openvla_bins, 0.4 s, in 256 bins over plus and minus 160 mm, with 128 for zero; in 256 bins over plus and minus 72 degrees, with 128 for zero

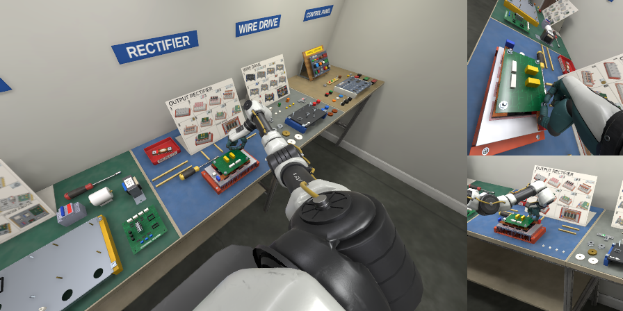R 8 -31 861, -8 68 73, -98 9 -19, 2, tips 18 33 106, 19 57 108, 7 44 72, -10 40 64, -22 39 58. Base. Head -40 48. Camera 699, 0 -67 -74

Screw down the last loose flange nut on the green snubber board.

129 127 129 128 144 146 0 128 131 127 128 126 127 128 128 126 128 128 126 129 129 125 128 128 128 128 128
